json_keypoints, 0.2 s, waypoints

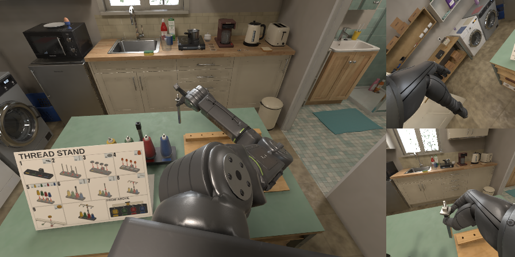R 243 -738 267, 68 -18 -71, -25 -97 0, 0, tips 13 29 104, 14 47 105, 5 37 55, -8 34 50, -17 32 46. L 446 157 581, 0 0 -100, -100 0 0, 81, tips 13 10 103, 18 -89 104, 3 -90 105, -11 -90 102, -24 -88 86. Base. Head -80 42. Camera 66 -84 727, 13 -73 -67, -98 -17 0
{"right": {"points": [161.9, -716.9, 352.9, 245.7, -728.7, 267.2, 240.6, -748.2, 267.3], "thumb": [12.8, 29.0, 104.2], "index": [14.0, 46.7, 105.1], "middle": [5.3, 36.8, 54.5], "ring": [-8.2, 33.9, 49.9], "little": [-17.1, 31.9, 45.7]}, "left": {"points": [446.4, 157.2, 701.4, 396.1, 157.3, 581.4, 496.7, 157.4, 581.3], "thumb": [12.7, 10.3, 103.3], "index": [17.7, -89.0, 104.3], "middle": [3.3, -89.5, 105.2], "ring": [-10.5, -90.1, 102.1], "little": [-23.7, -87.9, 85.7]}, "base": [0.0, 0.0, 0.000], "head": [-1.397, 0.734]}

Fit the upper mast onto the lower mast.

{"right": {"points": [223.3, -711.2, 367.2, 308.5, -706.6, 282.2, 307.2, -726.6, 282.2], "thumb": [14.3, 39.2, 101.1], "index": [15.5, 36.7, 101.1], "middle": [5.3, 36.7, 55.0], "ring": [-8.2, 34.1, 50.2], "little": [-16.6, 31.8, 45.8]}, "base": [0.1, 0.1, 0.000]}
